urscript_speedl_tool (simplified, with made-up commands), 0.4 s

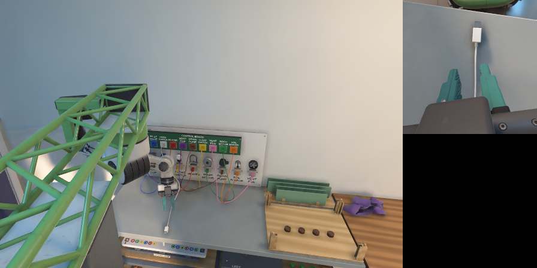R -161 843 965, 6 93 -37, -99 0 -16, 30. Base. Camera 930, 0 42 91, 100 0 0

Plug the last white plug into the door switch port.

speedl(in_tool([0.050, 0.022, 0.085, -0.14, 0.46, 0.17]), a=5)
rq_move(175)
set_base([0.000, 0.000, 0.000])
